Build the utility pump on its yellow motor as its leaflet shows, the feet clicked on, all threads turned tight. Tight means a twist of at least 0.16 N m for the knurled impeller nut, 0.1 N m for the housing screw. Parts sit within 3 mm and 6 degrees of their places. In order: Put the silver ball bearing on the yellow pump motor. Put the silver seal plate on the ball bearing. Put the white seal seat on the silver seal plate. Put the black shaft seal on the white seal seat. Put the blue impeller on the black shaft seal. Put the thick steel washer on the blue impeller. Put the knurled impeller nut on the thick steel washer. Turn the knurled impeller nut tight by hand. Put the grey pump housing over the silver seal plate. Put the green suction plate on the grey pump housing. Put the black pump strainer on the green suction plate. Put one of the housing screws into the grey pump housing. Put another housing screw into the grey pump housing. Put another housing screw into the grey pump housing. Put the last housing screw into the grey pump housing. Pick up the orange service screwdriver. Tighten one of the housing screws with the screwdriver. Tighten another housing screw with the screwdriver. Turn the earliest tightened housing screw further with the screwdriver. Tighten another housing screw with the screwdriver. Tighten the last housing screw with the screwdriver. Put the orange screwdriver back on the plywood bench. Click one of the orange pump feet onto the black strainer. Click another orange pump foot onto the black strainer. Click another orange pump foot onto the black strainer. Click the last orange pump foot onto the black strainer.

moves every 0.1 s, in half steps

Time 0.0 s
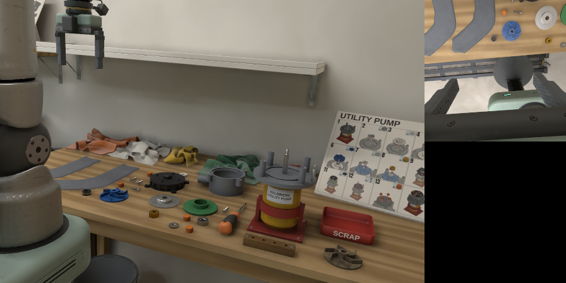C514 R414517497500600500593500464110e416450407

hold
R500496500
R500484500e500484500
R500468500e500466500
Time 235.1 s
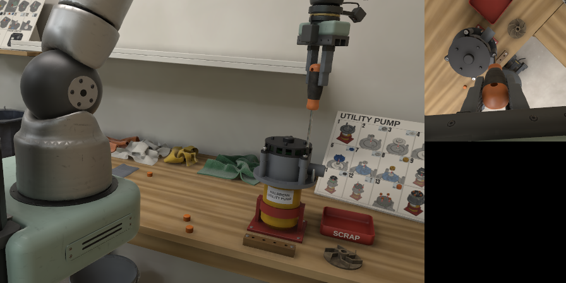C514 R560515452501600499549498413031e476434424

R498500501500438500500
R499500498500466500500
R500500500
hold
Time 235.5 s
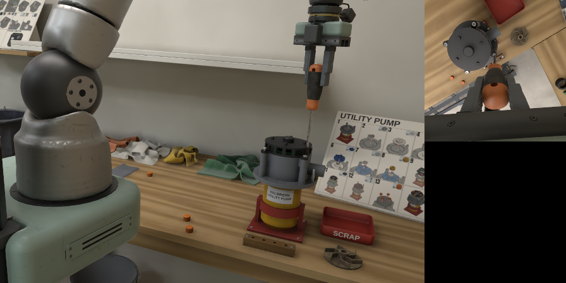C514 R559515452501600499567498425031e476434422

hold
R498502501
R497504499
hold
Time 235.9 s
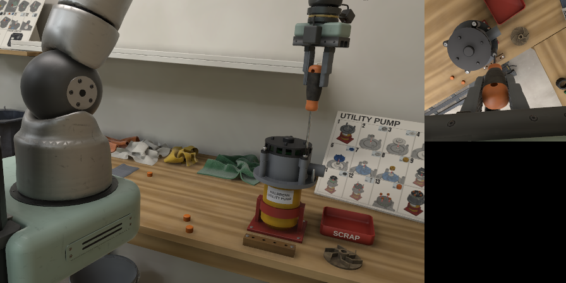C514 R559516452501600499566498425031e476434422

R500502500
R500506500
R500512500
hold
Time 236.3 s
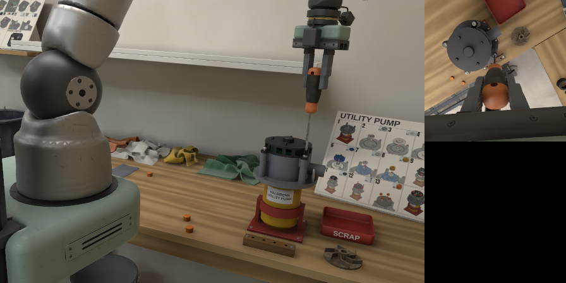C514 R559517452501600499566499425031e476434423

R500504500
R500504500500500500500
hold
R500504500500504500500
R500504500500530500500
R502504499500558500500
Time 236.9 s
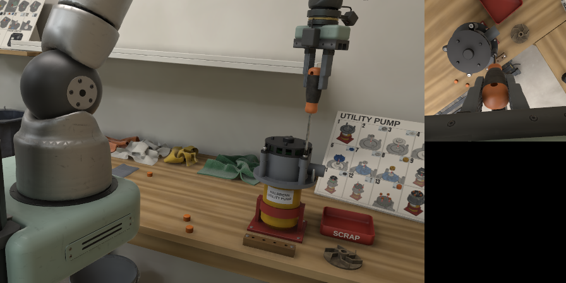C514 R559517451501600500554499416031e476434423

R502504499498570501500
R500504500498570501500
R499504498499554498500
R499504498500534500500
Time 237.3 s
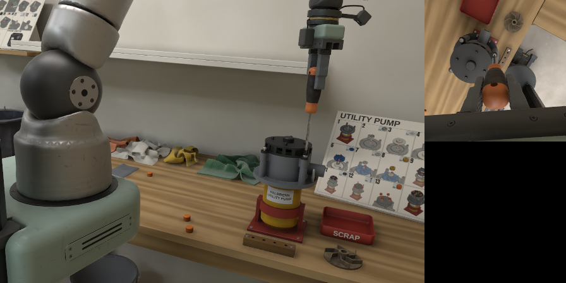C514 R559517451501600499513499401031e475435425

R502504499500526500500
R500504500498524501500
R500504500497524499500
R499504498500528500500
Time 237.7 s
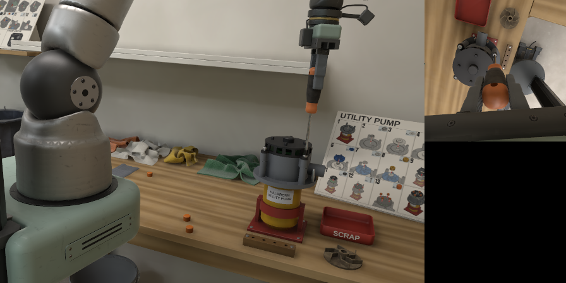C514 R559517451500600499497499400031e475435427

R499504498500546500500
R499504498498564501500
R500504500497570499500
R499504498497572499500
